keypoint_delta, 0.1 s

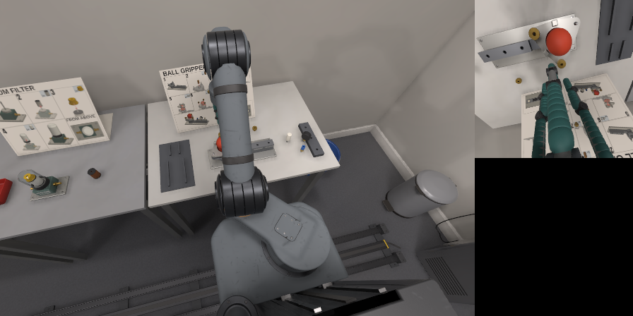R -50 680 591, 0 100 0, -73 0 -69, 44. Camera 843, 0 85 52, 100 0 0

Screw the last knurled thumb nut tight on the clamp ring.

R521508514484500517516500483
